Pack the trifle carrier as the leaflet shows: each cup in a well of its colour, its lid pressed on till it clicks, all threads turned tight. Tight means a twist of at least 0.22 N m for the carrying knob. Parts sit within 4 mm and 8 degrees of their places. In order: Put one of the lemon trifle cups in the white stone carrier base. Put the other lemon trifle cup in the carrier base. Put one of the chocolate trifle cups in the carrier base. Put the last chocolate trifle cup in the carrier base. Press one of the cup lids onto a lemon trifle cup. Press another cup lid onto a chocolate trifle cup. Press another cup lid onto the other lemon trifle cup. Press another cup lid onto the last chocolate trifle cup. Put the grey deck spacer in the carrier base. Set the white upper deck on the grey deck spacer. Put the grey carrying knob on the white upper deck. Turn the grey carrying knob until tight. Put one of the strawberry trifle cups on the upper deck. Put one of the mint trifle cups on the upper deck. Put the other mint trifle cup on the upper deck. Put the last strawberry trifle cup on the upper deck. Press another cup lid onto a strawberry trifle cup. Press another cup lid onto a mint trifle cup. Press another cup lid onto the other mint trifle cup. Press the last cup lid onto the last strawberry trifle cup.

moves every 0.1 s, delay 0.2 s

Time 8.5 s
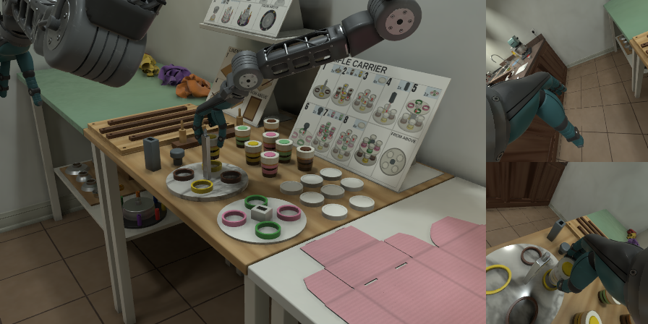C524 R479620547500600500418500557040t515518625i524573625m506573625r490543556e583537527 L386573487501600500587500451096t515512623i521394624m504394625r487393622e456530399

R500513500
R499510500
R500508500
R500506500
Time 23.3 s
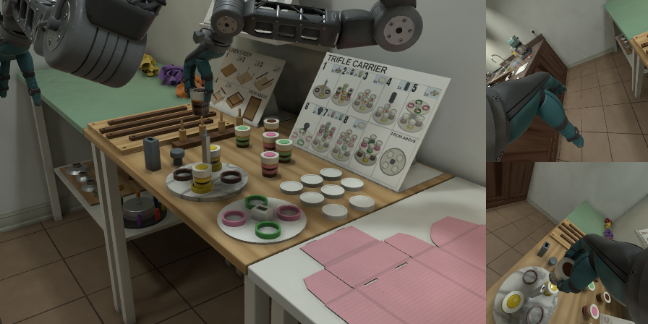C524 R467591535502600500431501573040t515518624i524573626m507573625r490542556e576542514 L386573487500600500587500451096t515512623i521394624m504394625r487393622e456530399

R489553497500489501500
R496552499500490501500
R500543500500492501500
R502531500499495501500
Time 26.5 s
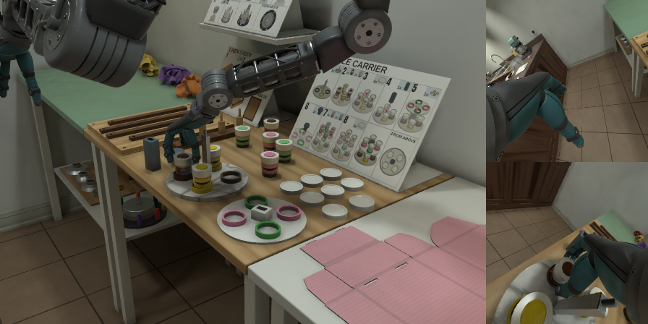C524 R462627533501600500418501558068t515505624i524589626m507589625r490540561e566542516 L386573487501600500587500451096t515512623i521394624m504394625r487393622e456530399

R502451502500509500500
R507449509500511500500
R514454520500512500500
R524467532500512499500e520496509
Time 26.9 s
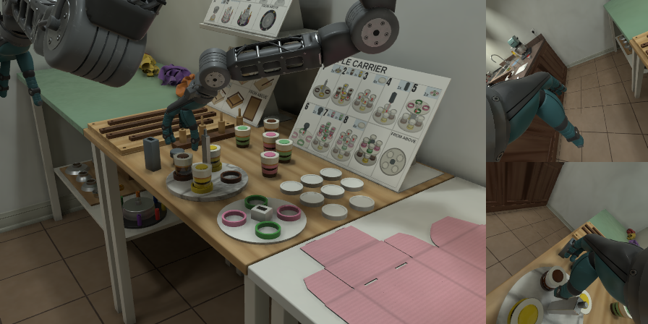C524 R462610534501600499424501565069t515505625i524589626m507589625r490540566e571542515 L386573487501600500587499451096t515512623i521394624m504394625r487393622e456530399

R531480540500512499500e523494513
R535491546500512499500
R535496547500512500500
R536499547500511500500
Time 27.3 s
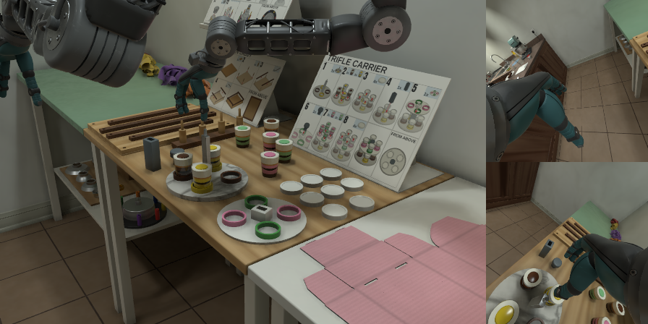C524 R474597549501600499438501578069t515505625i524589626m507589625r490540566e580540518 L386573487501600500587499451096t515512623i521394624m504394625r487393622e456530399

R536500547501512500500
R536500546501512500500e519491510
R535501546500512500500
R536503547500512499500
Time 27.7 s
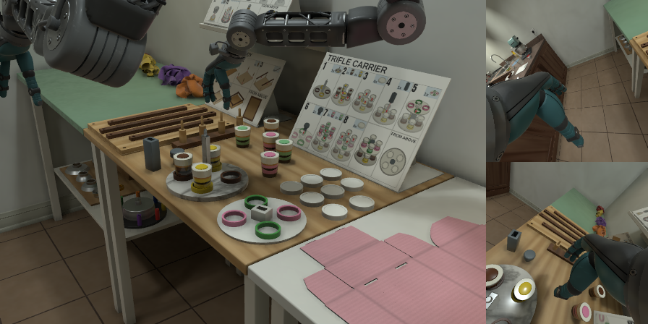C524 R489597568500600499451501587069t515505625i524589626m507589625r490540566e589537522 L386573487501600500587499451096t515512623i521394624m504394625r487393622e456530399

R535506546500512499500
R535512545500511500500
R535516545501511500500
R533522543501512500500e500498507
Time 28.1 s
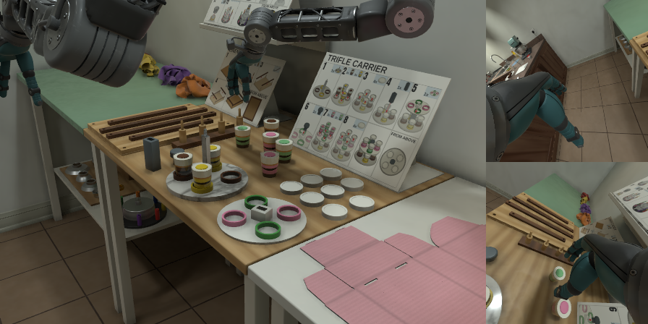C524 R501598585501600499465501594069t515505625i524589626m507589625r490540566e593534525 L386573487501600500587500451096t515512623i521394624m504394625r487393622e456530399

R530528539500512500500e495500508
R528532536500512500500e490502507
R525533532501511500500
R519528524501508500500
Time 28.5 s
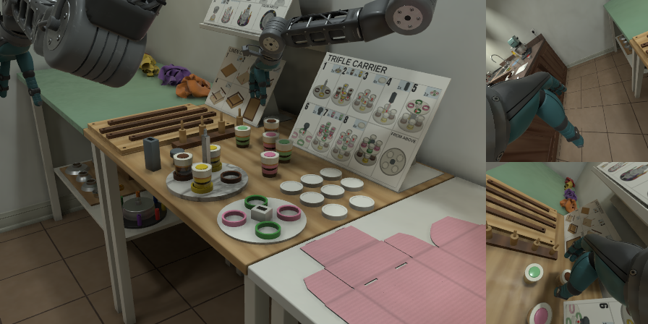C524 R516610603500600499483501598069t515505625i524589626m507589625r490540566e592534528 L386573487501600500587500451096t515512623i521394624m504394625r487393622e456530399

R513522516500505500500
R507512508500503499500
hold
hold
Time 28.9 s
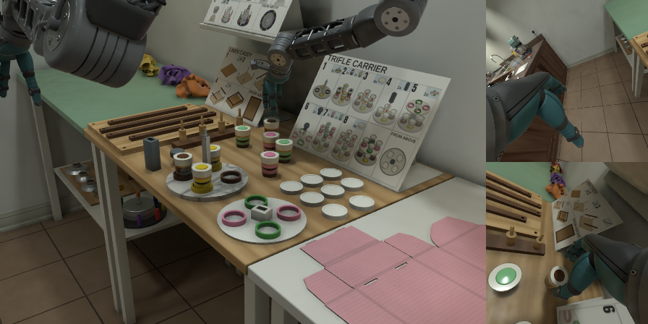C524 R522619611500600499491501600069t515505625i524589626m507589625r490540566e587535530 L386573487500600500587500451096t515512623i521394624m504394625r487393622e456530399

hold
R499511500t500505500i500496500m500495500
R499523500
R499528499i500496500m500495500
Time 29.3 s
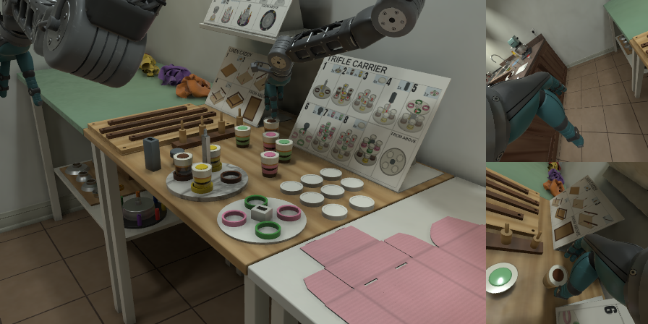C524 R522619611501600499492501600068t515505625i524589626m507589625r490540566e586535530 L386573487501600500587500451096t515512623i521394624m504394625r487393622e456530399

R500523500t500504500i500496500m500495500
R500515500t500504500i500495500m500495500
R500508500t500504500i500495500m500495500
Rt500504500i500495500m500495500
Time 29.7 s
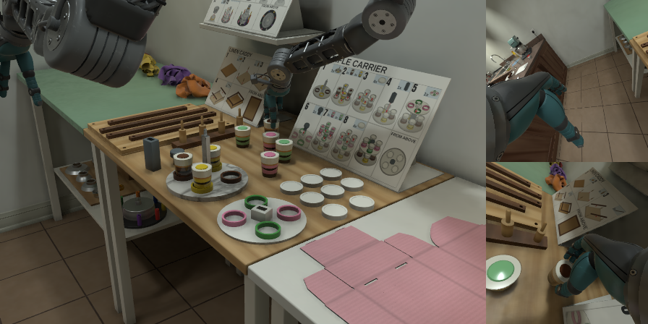C524 R522630611501600499492501600054t515512625i524582626m507580626r490540566e580537530 L386573487500600500587500451096t515512623i521394624m504394625r487393622e456530399

Rt500504500i500495500m500495500
Rt500504500i500494500m500495500
Rt500504500i500494500m500494500
Rt500499500i500494500m500499500
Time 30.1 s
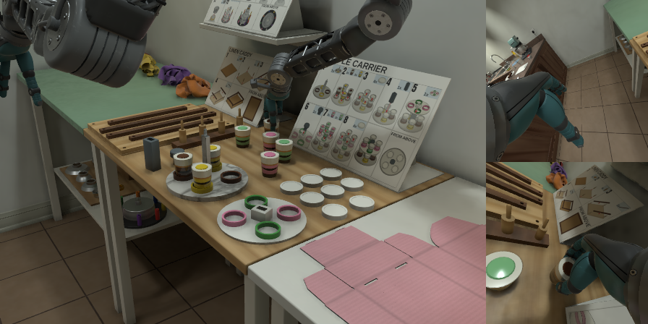C524 R522630611501600499492501600045t515516625i524576626m507575626r490540566e580537530 L386573487501600500587500451096t515512623i521394624m504394625r487393622e456530399

Rt500505499i499498499m500498499
Rt500515498i499495499m500494498r500500498
R500499500t501523496i499492498m499491497r500500497
R499490498501499500500t502523496i499490498m499490497
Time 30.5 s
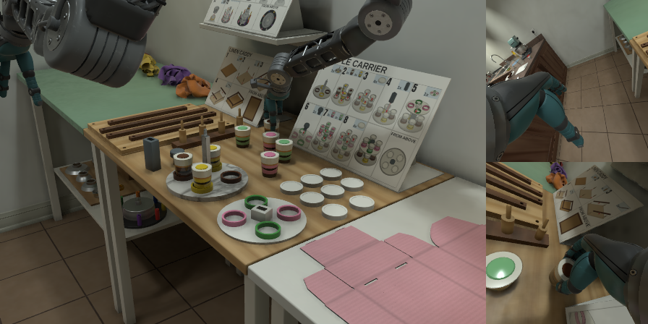C524 R522630611501600499492501600042t515516624i524573625m507573625r490540566e580537530 L386573487501600500587499451096t515512623i521394624m504394625r487393622e456530399

R498478495501497500500t502523495i499488497m499488496r500500497
R496466488500495501500r500500497
R493460481500493500500i499489498e531491496
R488463468500492500500r500500497
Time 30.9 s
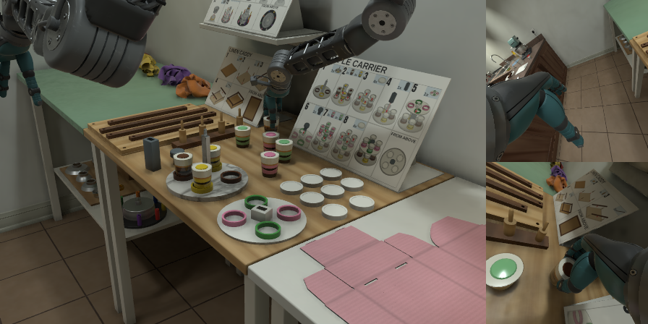C524 R521625609501600500489500599040t515518624i524572625m506573625r490540562e586536528 L386573487501600500587499451096t515512623i521394624m504394625r487393622e456530399

R484471458499491500500
R482482451499491500500r500501497
R482489449500491500500
R481495447500491500500e508502481
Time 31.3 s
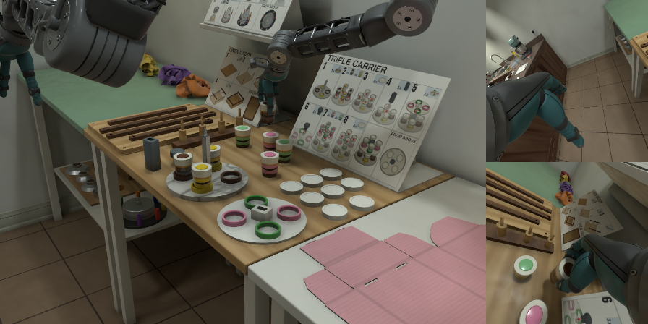C524 R516611595500600500478500598039t515518624i524572625m506573625r490540559e595534523 L386573487501600500587499451096t515512623i521394624m504394625r487393622e456530399

R481498447499492500500t501522495r499501499e505502483
R481501448499492500500e502503482
R480503448500491500500e500504480
R481506447500491500500e498504480
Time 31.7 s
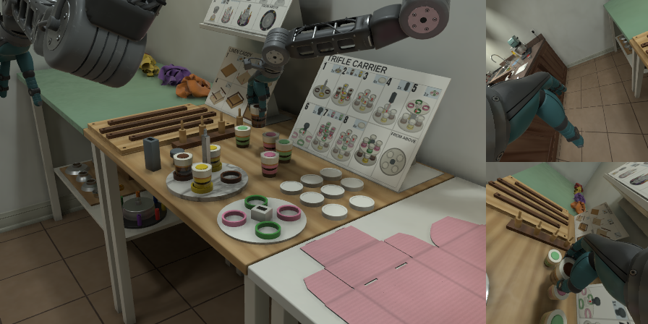C524 R509609574501600500466501594039t515518624i524572625m506573625r490542557e598535515 L386573487501600500587499451096t515512623i521394624m504394625r487393622e456530399

R481507448500491500500e496504481
R481510448499491501500e495504481
R481512449499491501500e493505481
R483514451500492500500e491505482
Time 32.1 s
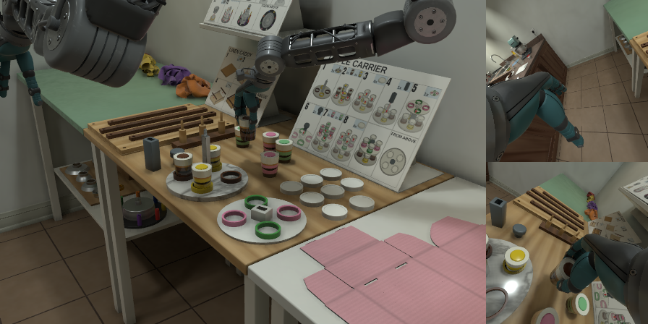C524 R501612553501600500455500589039t515518624i524572625m506573625r489542556e596537507 L386573487501600500587499451096t515512623i521394624m504394625r487393622e456530399

R484514456500493500500e490504486
R487512465499494500500e492503496
R491509476499496500500e495502506
R496504488500498500500e498501508
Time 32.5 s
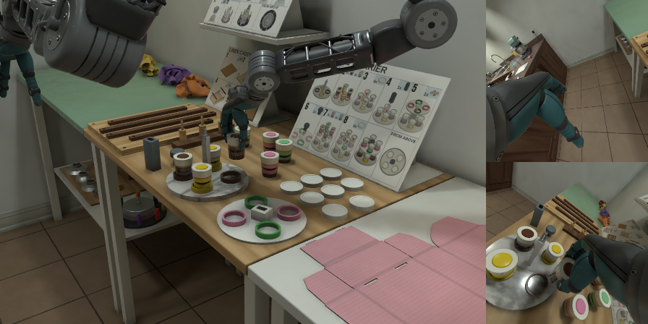C524 R493618532501600500444501583039t515518624i524572625m506573625r489542556e593539501 L386573487500600500587500451096t515512623i521394624m504394625r487393622e456530399

hold
R500500500
hold
R500501500
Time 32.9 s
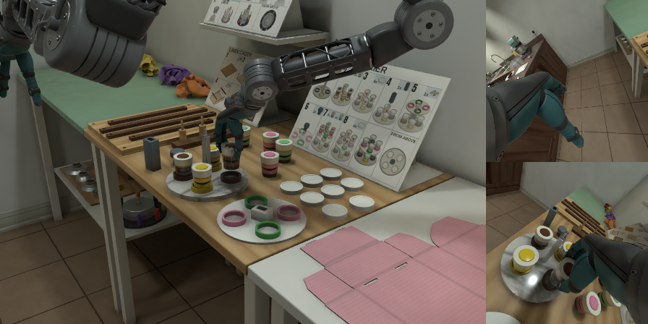C524 R492619529501600500443501582039t515518624i524572625m506573625r489542556e592539503 L386573487501600500587499451096t515512623i521394624m504394625r487393622e456530399

R500506500
R500512500
R500514500
R501512500
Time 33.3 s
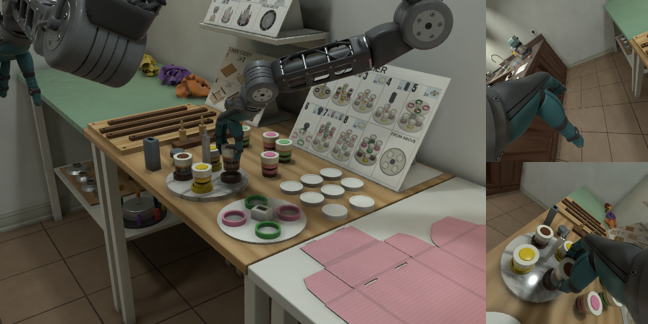C524 R492622529501600500443501582039t515518624i524572625m506573625r489542556e591539503 L386573487501600500587500451096t515512623i521394624m504394625r487393622e456530399

R500510500
R500508500
R500507500
R501505500
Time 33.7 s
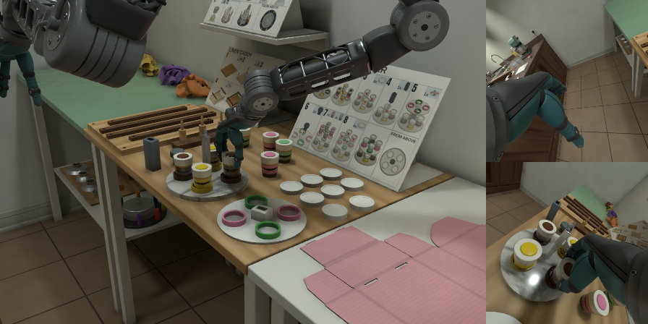C524 R492627529501600500443501582039t515518624i524572625m506573625r489542556e589540502 L386573487500600500587500451096t515512623i521394624m504394625r487393622e456530399

R501503500
hold
hold
Rt500511498i499494499m501494499
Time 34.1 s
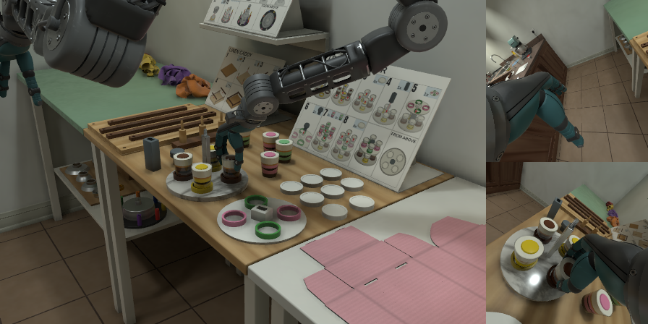C524 R492628529501600500443501582039t515518624i524572625m506573625r489542556e589540502 L386573487500600500587500451096t515512623i521394624m504394625r487393622e456530399

Rt500499500i500499500m500499500
Rt500498500i500502500m500502500
R501500499t500497500i500504500m499504500
Rt500491500i500512500m500511500r500499502
R500497500t500484500i499520500m500518500r500499505
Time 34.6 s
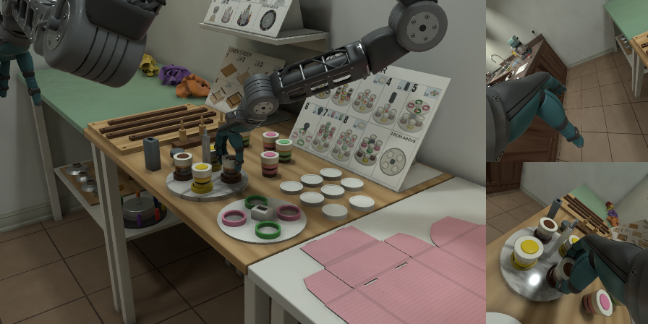C524 R493628529501600500443501582047t515515624i524576626m505577626r489542556e589540502 L386573487501600500587500451096t515512623i521394624m504394625r487393622e456530399

R500488500500501500500t500488500i499515500m501514500r501498506
R505478499500503500500r500499506
R518472496500508500500i500500499r500500504
R533472493501513500500i500499500r500500503e530487483
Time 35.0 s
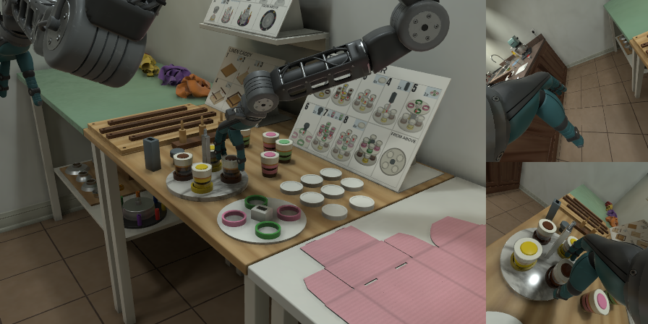C524 R493623529501600500444501583076t515501625i523593626m506592626r490540563e591539502 L386573487501600500587500451096t515512623i521394624m504394625r487393622e456530399

R545479489500516500500e535483484
R551488489500517500500e535480487
R552505489500517500500e528482488
R548520489501517499500e518487487
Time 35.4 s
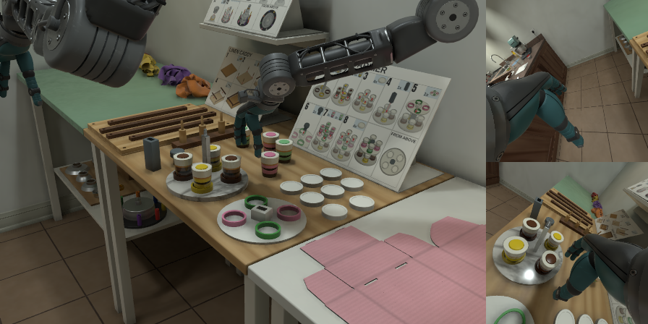C524 R512614525500600500465501594076t515501625i523592626m506593626r490540566e604533495 L386573487501600500587499451096t515512623i521394624m504394625r487393622e456530399

R540531490500517499500e508495496
R532534492500515500500e500500498
R523529496500511500500e497502496
R515521495500507500500e496502493
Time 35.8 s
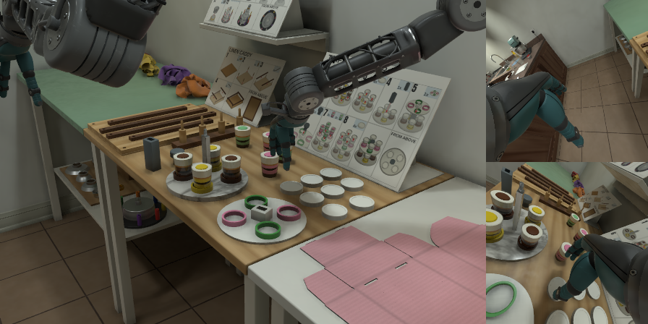C524 R526625521501600500485500599076t515501625i523592626m506593626r490540566e609530493 L386573487501600500587499451096t515512623i521394624m504394625r487393622e456530399

R507511497500504500500e497501496
hold
hold
hold
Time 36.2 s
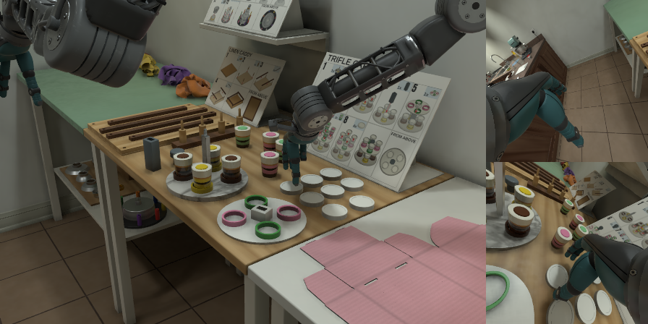C524 R531630520501600500492500600076t515501625i523592626m506593626r490540566e608530491 L386573487500600500587500451096t515512623i521394624m504394625r487393622e456529399

R499509500t500505500i500496500m500495500e496504509
R499517500e492508515
R499520501i500496500m500495500e490508513
R500517500t500504500i500496500m500495500
R500512500t500504500i500496500m500495500
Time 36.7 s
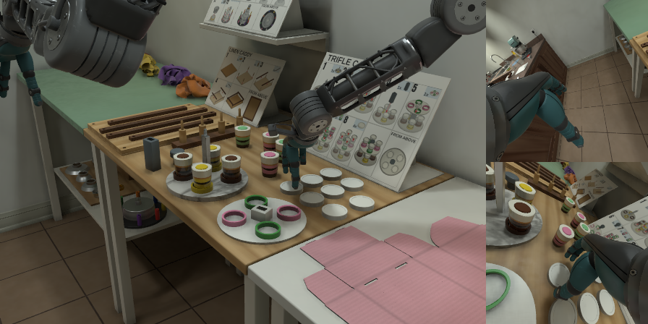C524 R530636520501600500492500600068t515505625i523588626m506588626r490540566e605532495 L386573487501600500587500451096t515512623i521394624m504394625r487393622e456530399

R500506500t500504500i500496500m500495500
R499502500t499504500i500496500m500495500
Rt499504500i500496500m500495500
R500500500t500504500i500495500m500494500
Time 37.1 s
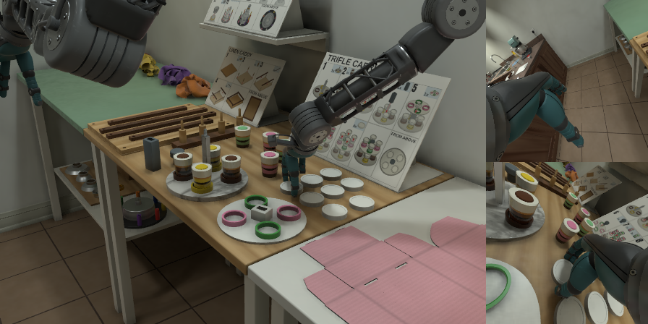C524 R530639520501600500492500600059t515509625i523584626m506582626r490540566e603533495 L386573487501600500587500451096t515512623i521394624m504394625r487393622e456530399

Rt500499500i500495500m500499500
R501499500i500495500
Rt500504500i500499500m500497499
R500499500t501516499i500495499m500492498r500500498
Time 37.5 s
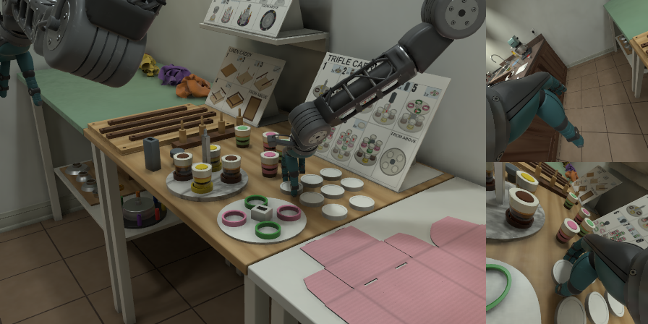C524 R530639520501600500492500600055t515509625i523578626m506579626r490540566e603533495 L386573487501600500587500451096t515512623i521394624m504394625r487393622e456530399

R499497500t502526496i499491498m500488497r500500497
R497489501500498500500t502528495i499488498m500487497r500500497
R495479503500495500500t502528495i499487498m499485497r500500497e511493500
R491466506500491500500i499486498m499485496r500500497
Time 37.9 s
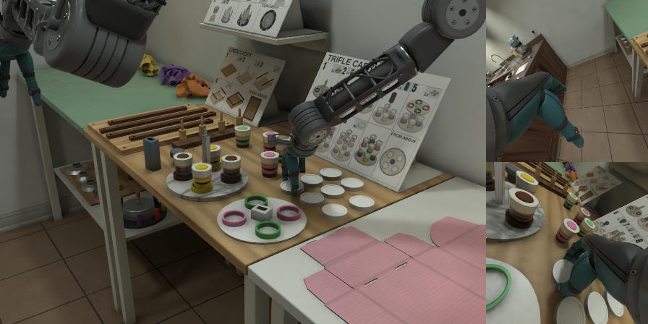C524 R530638520501600500491500600050t515512624i524577625m506578625r490540563e604533495 L386573487501600500587500451096t515512623i521394624m504394625r487393622e456530399

R487458507500488500500r500500497
R480454511500486500500m500486496r500501497
R474455513500485500500
R466462517500485500500i498488498r500501498
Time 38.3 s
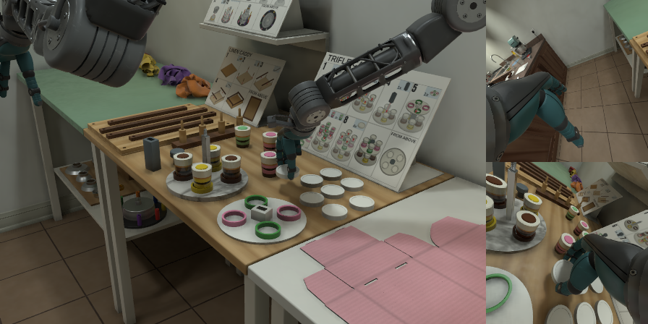C524 R526624523501600500478500598050t515512625i524576625m506577625r490540560e611529499 L386573487501600500587499451096t515512623i521394624m504394625r487393622e456530399

R460471521500485500500e487507531
R454481524500485500500r500501498e478511534
R452488525500485500500e472512534
R450494525500485500500
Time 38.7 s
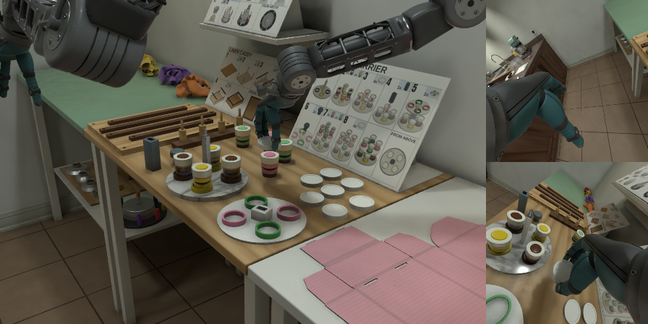C524 R509609531501600500455500589050t515512625i523577625m506577625r490542557e607531511 L386573487500600500587500451096t515512623i521394624m504394625r487393622e456530399

R451497525500485500500
R453499524500485501500
R458499522499486501500
R467499518499490500500t500528495r500501500
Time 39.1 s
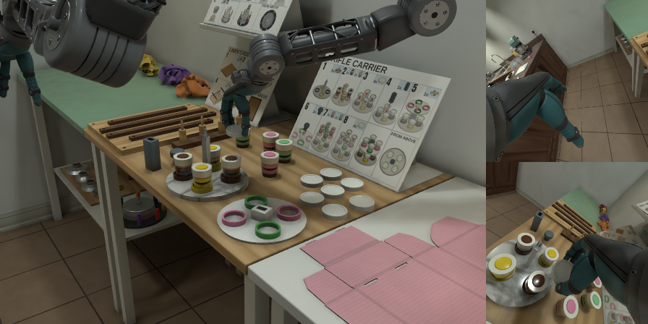C524 R491607540501600500440501580050t516512625i523577625m506577625r490542556e593535523 L386573487500600500587500451096t515512623i521394624m504394625r487393622e456530399

R477500512500494500500
R488505505500497500500
R496508501
R500507500
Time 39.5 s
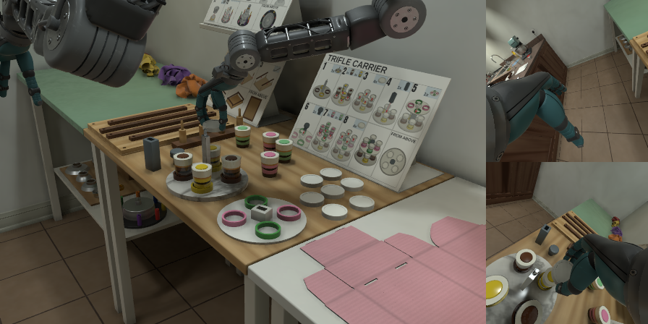C524 R479607547501600500430501571050t514512625i523577625m506577625r490543556e585536528 L386573487500600500587500451096t515512623i521394624m504394625r487393622e456530399

R500506500500500501500
hold
hold
hold
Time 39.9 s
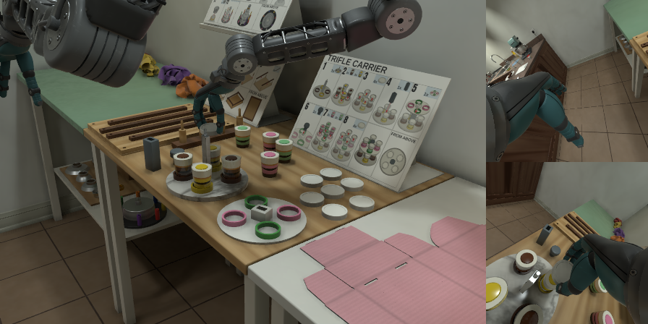C524 R479610547501600500429501571050t514512625i523577625m506577625r490543556e584537528 L386573487501600500587500451096t515512623i521394624m504394625r487393622e456530399

R500509499
R499519499e494502499
R499524499
R500521501
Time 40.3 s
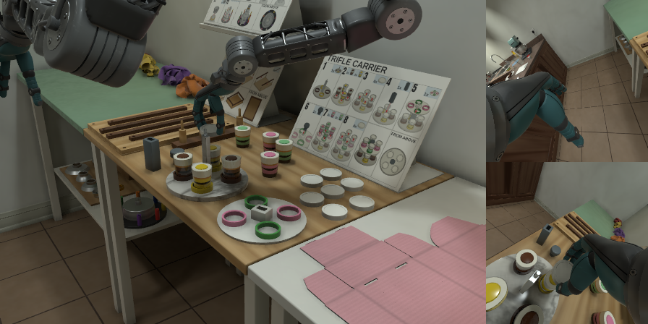C524 R478612547500600500430500571050t514512625i523577625m506577625r490543556e583537527 L386573487501600500587500451096t515512623i521394624m504394625r487393622e456530399

R501517500
R500513499t503528495
R500509500
R500507500
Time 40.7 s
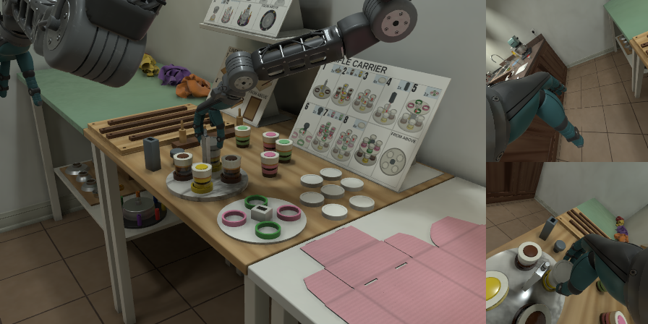C524 R478620547501600500430501571050t514512625i523577625m506577625r490543556e581538526 L386573487501600500587500451096t515512623i521394624m504394625r487393622e456530399

R501506500
R502507500
R503508500
R503509499
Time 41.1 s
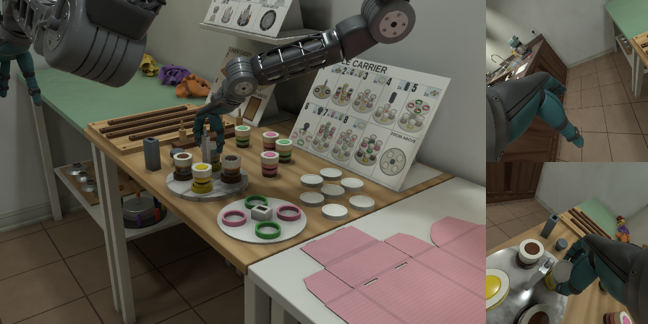C524 R478623547500600500430500571050t515512625i523576625m506577625r490543556e580538525 L386573487500600500587500451096t515512623i521394624m504394625r487393622e456530399

R503509499
hold
hold
R503506499t500514498i500494499m500493499
